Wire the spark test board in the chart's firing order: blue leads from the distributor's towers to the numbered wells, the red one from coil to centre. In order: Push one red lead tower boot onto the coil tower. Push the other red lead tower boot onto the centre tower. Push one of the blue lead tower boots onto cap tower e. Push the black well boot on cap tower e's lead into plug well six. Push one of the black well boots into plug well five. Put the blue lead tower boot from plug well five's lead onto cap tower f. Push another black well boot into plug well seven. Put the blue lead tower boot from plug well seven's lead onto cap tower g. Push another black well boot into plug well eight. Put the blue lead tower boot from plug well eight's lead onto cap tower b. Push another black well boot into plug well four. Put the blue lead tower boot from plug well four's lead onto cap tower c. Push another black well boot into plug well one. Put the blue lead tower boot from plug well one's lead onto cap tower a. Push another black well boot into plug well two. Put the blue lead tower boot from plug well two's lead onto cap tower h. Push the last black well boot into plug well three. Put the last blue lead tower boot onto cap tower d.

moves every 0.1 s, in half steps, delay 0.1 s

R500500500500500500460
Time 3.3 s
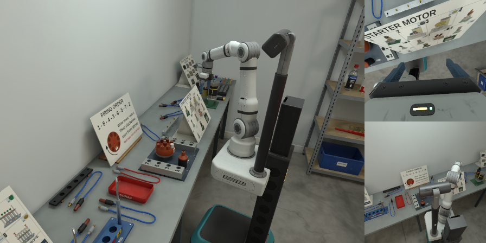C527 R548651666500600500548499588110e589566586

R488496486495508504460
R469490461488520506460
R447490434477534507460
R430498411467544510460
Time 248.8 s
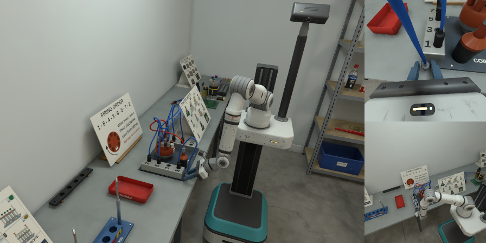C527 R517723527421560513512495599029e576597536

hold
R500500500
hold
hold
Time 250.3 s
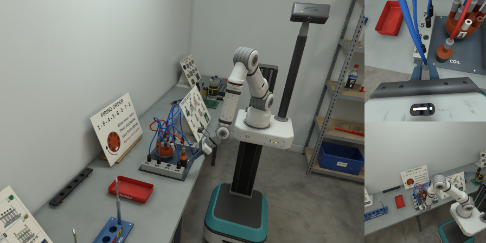C527 R526701544441580497503505600017e580563567

R483482615506496499500
R452482609508496519500
R430474595507492530500
R414472570503490532500
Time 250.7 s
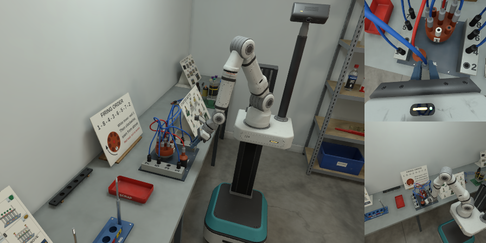C527 R521696567438579497498502600017e575560581

R408476545499490527500
R413486519499492517500
R425498503
R442504496500500503500
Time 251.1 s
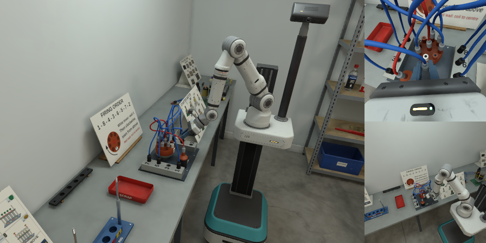C527 R503692575427568493491501600017e568563587

R457506497
R477504497499500502500
R491500498
hold
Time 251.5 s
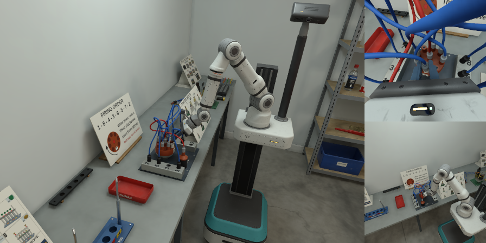C527 R496694574427568493492501600017e565565588

hold
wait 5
R497508500
R496516499499500502500
R496520499
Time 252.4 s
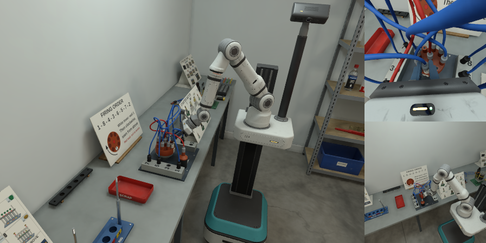C527 R495694574426567493492501600017e563566587

R498516499
R500512500
R502512501
hold
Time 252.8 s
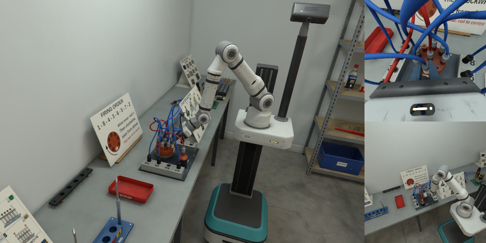C527 R495697574426567493492502600017e561568586

hold
R498506499
hold
hold
R497516500
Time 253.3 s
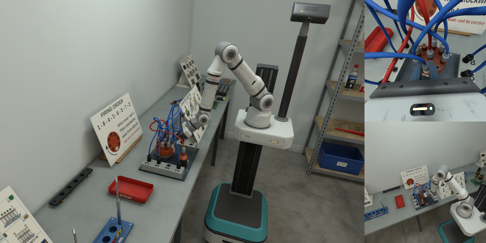C527 R495698574426567493492502600017e561569586

R497526500
R496532499
R493534500501500498500
R493532500
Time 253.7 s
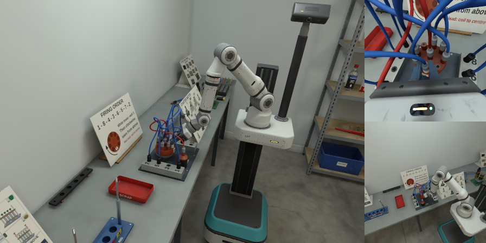C527 R495700574425566493491502600017e559571585

hold
R497514500
R499502502
R500500500
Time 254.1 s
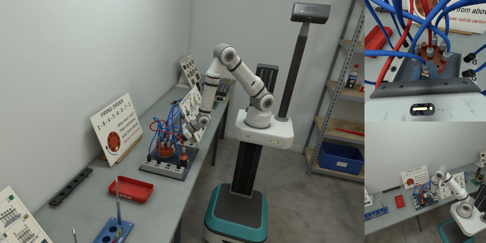C527 R495700574426566493491501600017e559571585

hold
hold
R500500500500500500510
R500500500500500500509
R503498500
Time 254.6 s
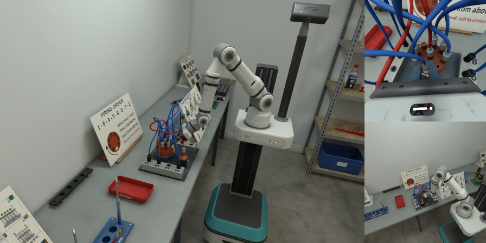C527 R495700574426567493492501600020e559571585

R506494499
R516484499
R528476503
R541464506
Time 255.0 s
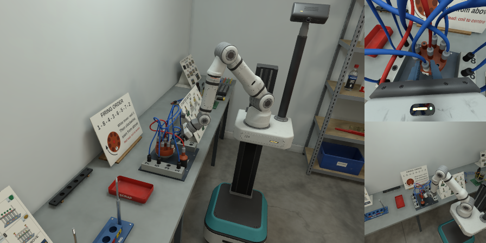C527 R498698574426567493491501600026e562568586

R548456506
R556450505
R558444504498502499500
R545430497489506494500
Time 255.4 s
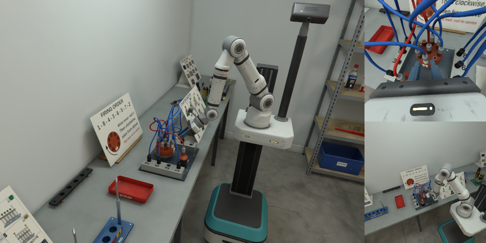C527 R509688575426567493492502600026e574558588

R528418489477510487505
R515400481465516481500
R507384480458522476500
R497374488455528473500
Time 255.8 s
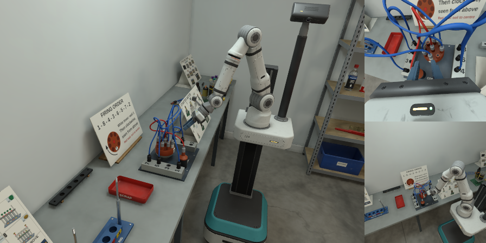C527 R513668572433573485504523597031e596545598

R484378498458532473500
R455400513461538475500
R425426526464544478500
R401458540471546483500
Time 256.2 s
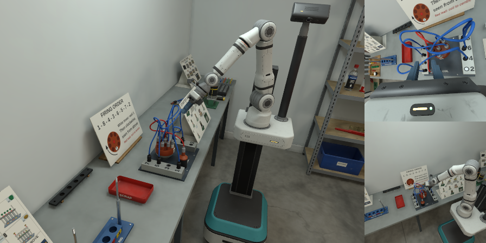C527 R505647575441578480534546582031e608541605

R394486553477546485500
R399510564481544485500
R404526573484542485500
R419540584486540482500
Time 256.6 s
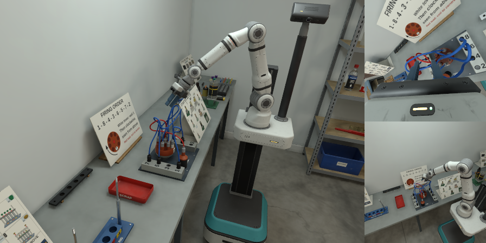C527 R485647587445582486562551560031e592546606

R437550593489538479500
R459554597490536477500
R478554594491532476500
R494548586492526474500
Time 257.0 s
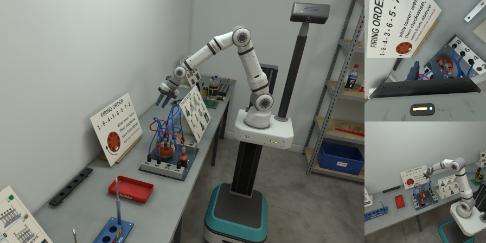C527 R475658606456590492582543537031e578553611

R504538574495522476500
R505518556498516483500
R504500541497510490500
R500494523
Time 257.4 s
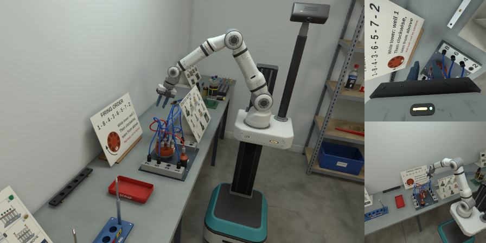C527 R476662618467594493591533526031e572556615

hold
R500500500501500498500
hold
hold
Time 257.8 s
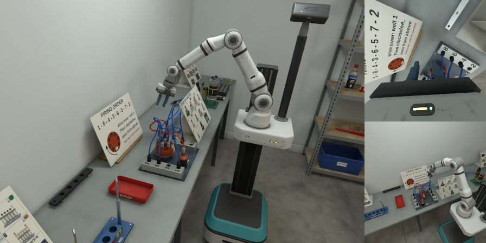C527 R476662620468595493591532525031e572556616

hold
B497500500
B491500500
B483500500
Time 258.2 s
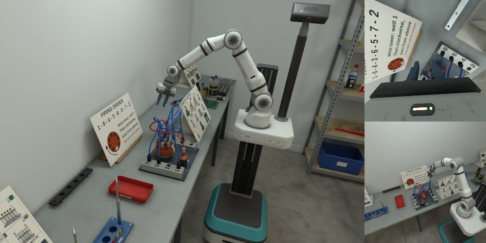C527 R476662621469595493591532525031e573556617

B476500500
B469500500
B463500500
B457500500
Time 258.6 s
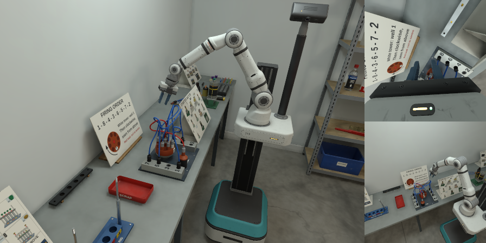C527 R480662632468595493591532525031e576556629

B452500500
B448500500
B445500499
R500500500 B443500499
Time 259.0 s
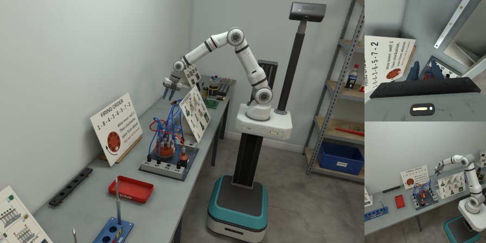C527 R486662652468595493591532525031e582556648

B443500499
B443500499
B444500499
B445500499
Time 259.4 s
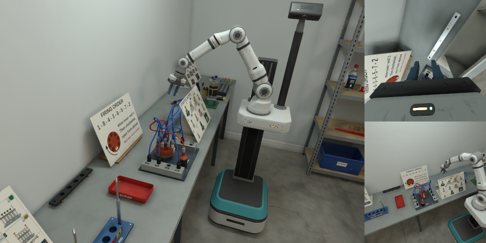C527 R492662674468595493591532525031e589556670

B449500499
B453500499
B458500499
B463500499
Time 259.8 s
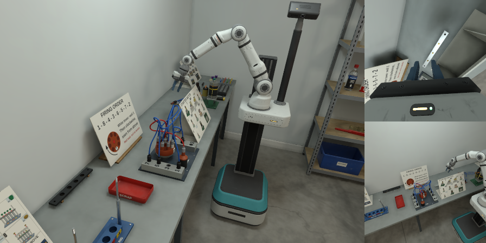C527 R498662693468595493591532525031e594556689

B470500499
B476500499
B484500499
B491500499
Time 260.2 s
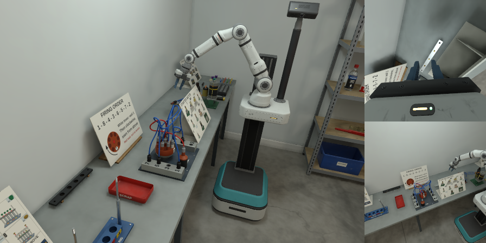C527 R501662703468595493591532525031e597556699

hold
hold
hold
hold
R499492527494510495503 B500500500
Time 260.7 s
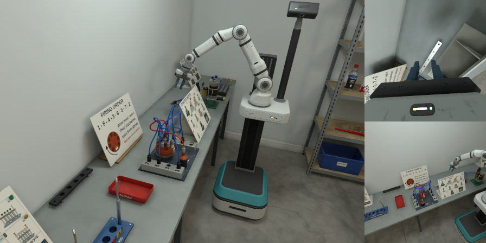C527 R501662703468595493591532525031e598556699

R499486557488522489500
R498500592482530484500
R498524609479534481500
R497544616477534480500
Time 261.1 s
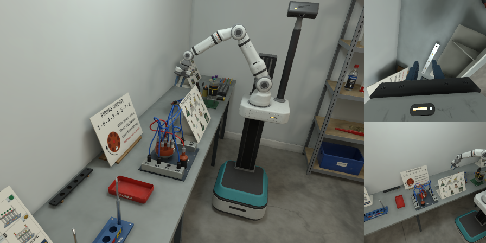C527 R501662716475596489596526508034e594560708

R499554617481532483500
R503560615482530484500
R505562612484528485500
R506566610484526488500
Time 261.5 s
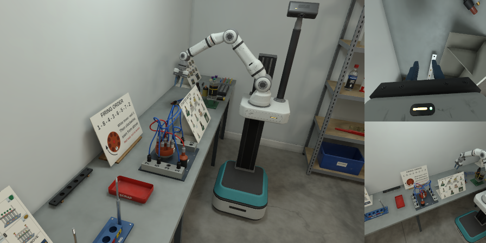C527 R501673740484597480598513483034e585572723

R506568610484526491500
R506570608483526492500
R503572605485526493500
R500576603485526496500
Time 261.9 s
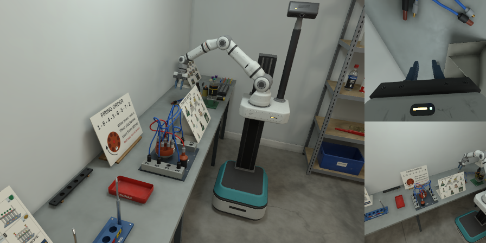C527 R503687762486595471593503464034e580587739

R495578602487526500500
R492578600486526505500
R490576593488526506500
R489572580492522507500
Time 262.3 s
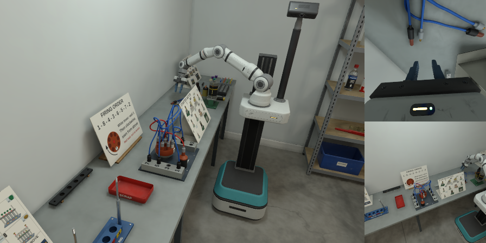C527 R502702783480591465585499448034e578608754

R489564564494518508500
R488552542495514506500
R492542524496510505500
R494524508
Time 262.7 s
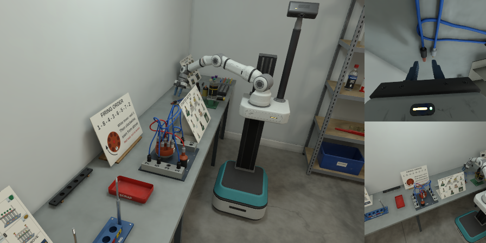C527 R500715794472588463579499438034e579623760

hold
hold
hold
R496524492504502498500
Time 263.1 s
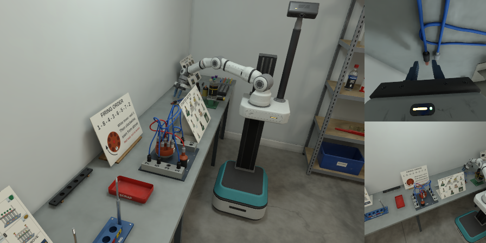C527 R499717795470588463578500437034e579625760

R492548484
R490556480502502497500
R489544484
R490528490
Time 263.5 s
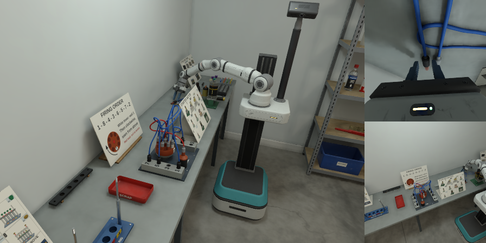C527 R498725792471589465577500436034e577630759

R493520492
hold
hold
hold
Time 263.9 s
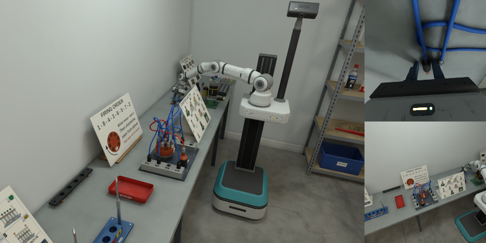C527 R497728791471589465577500436034e576632758

R500502497500500500466
hold
hold
R501502498
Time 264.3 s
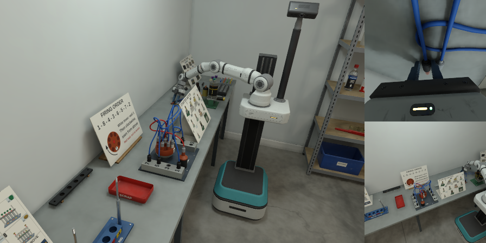C527 R497728791471589466577500436022e576632758

hold
hold
hold
hold
R500470497
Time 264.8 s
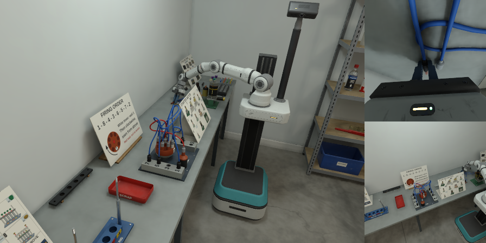C527 R497728791471589465577500436013e576632758

R498436496501498498500
R490392490506496499500
R487374480508494499500
R483358469511494498500
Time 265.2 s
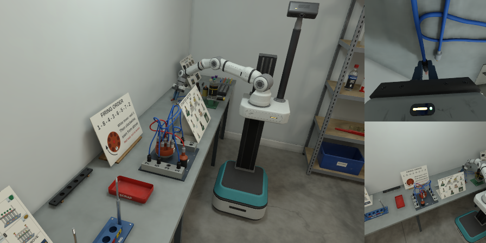C527 R496714790472590467578501437013e576617755

R488356463512494497500
R490354457514494495500
R495356451515494497500
R501360446515494497500
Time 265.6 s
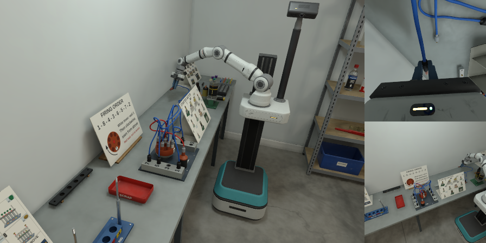C527 R493685782475593474580505441013e579594745

R508362440515492497500
R514366433515492497500
R520370427517492498500
R528376421517492498500
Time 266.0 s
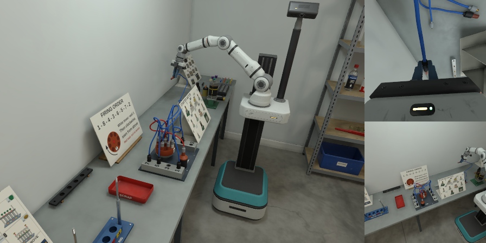C527 R495657769477596484583510446013e587574731

R534380415517492498500
R540388408516492495500
R546394404516492495500
R554404400518490493500
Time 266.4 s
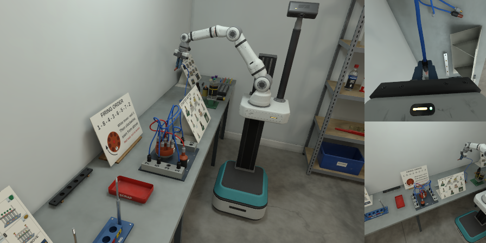C527 R502633752480598495587515452013e600558716

R560412395519490492500
R567422390519488492500
R572434386518488489500
R577448385521486486500
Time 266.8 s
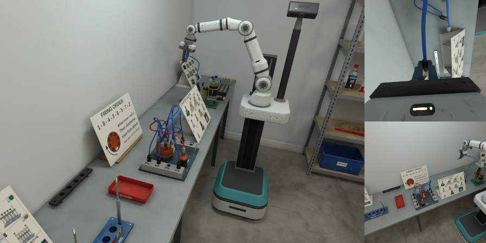C527 R514616730484598506591517461013e615547703

R580458382525484484500
R582470379526482482500
R583480377530480480500
R581490378534478478500
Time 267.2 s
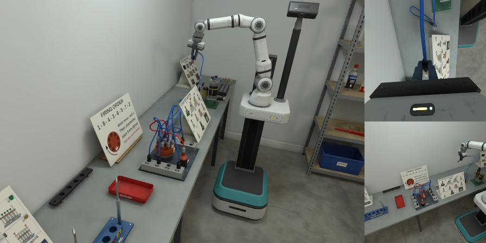C527 R531608706493597522596513474013e629542693

R576496377540478480500
R569502374545476481500
R559506369549476485500
R545512366550474490500
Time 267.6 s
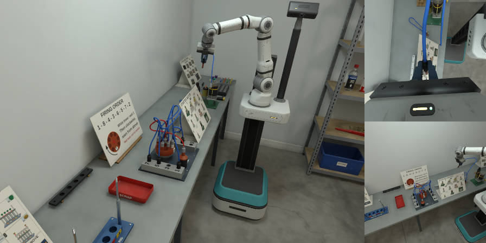C527 R545607681498587549600506493013e631542684

R528520361550474498500
R512530358544476501500
R498540360539478505500
R486556366531480506500
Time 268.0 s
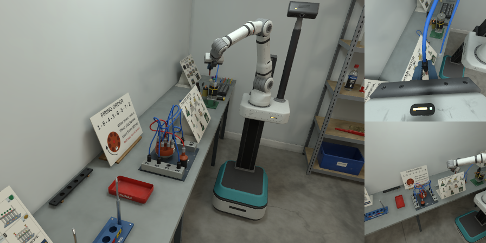C527 R551611653489567574599504512013e623548666

R477570372524482505500
R470584381518484503500
R464598389515488504500
R461610402510490503500
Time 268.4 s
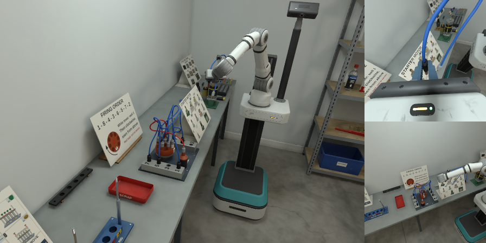C527 R546626628477553582597504524013e613563644

R458620413506490502500
R459626426503490500500
R459634436504492498500
R457640447502494497500
